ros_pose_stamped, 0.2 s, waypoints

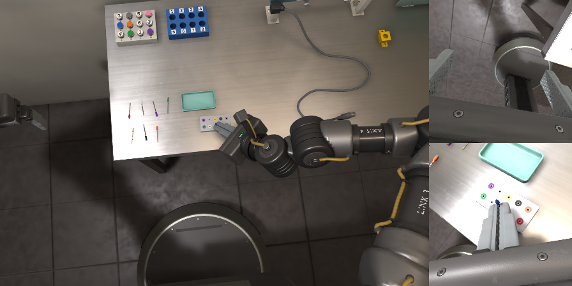R 459 -99 852, 50 50 -70, 71 -71 0, 1. L 464 332 1023, -7 -1 -100, 8 -100 0, 110. Camera 271 -53 1744, 17 -3 -99, -11 -99 1
right_pose: {position: {x: 0.4591, y: -0.0989, z: 0.8525}, orientation: {x: -0.852, y: -0.354, z: -0.356, w: 0.148}}
right_gripper: {position: 0.0014}
left_pose: {position: {x: 0.4644, y: 0.3315, z: 1.0226}, orientation: {x: 0.999, y: 0.040, z: -0.037, w: 0.001}}
left_gripper: {position: 0.1100}

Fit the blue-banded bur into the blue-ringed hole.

right_pose: {position: {x: 0.4591, y: -0.0985, z: 0.8520}, orientation: {x: -0.854, y: -0.354, z: -0.352, w: 0.145}}
right_gripper: {position: 0.0194}
left_pose: {position: {x: 0.4645, y: 0.3317, z: 1.0216}, orientation: {x: 0.999, y: 0.040, z: -0.037, w: 0.001}}
